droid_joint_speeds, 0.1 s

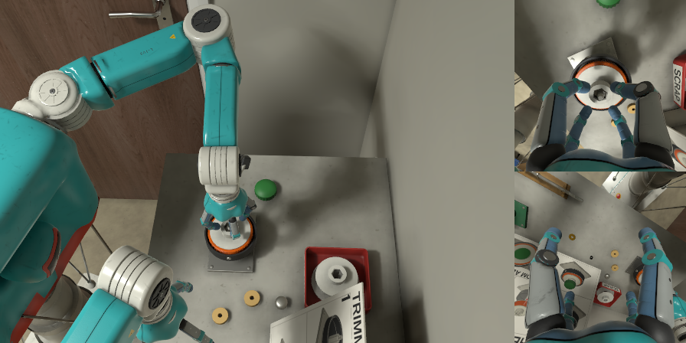R joints 105 33 -68 91 106 -98 -8, 418 -27 1030, 0 0 -100, 0 100 0, 126, tips 0 -73 123, 72 0 123, 0 72 123, -72 0 123. L joints 81 69 -75 122 -87 83 110, 395 247 883, -1 0 -100, 75 66 0, 42, tips 0 28 122, 27 0 122, 0 -27 122, -27 0 123. Torso joints 369. Camera 657 -174 1830, -22 49 -84, 93 36 -4

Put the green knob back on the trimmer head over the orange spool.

[-0.01, 0.02, 0.00, 0.02, 0.00, 0.00, 0.00, 0.00, 0.000, 0.000, 0.000, 0.000, 0.000, 0.000, 0.000, 0.000, 0.000, 0.000, 0.000, 0.000, -0.09, 0.52, 0.11, -0.13, 0.18, 0.05, -0.65, 0.49, 0.000, 0.000, 0.000, 0.000, 0.000, 0.000, 0.000, 0.000, 0.000, 0.000, 0.000, 0.000, 0.000]
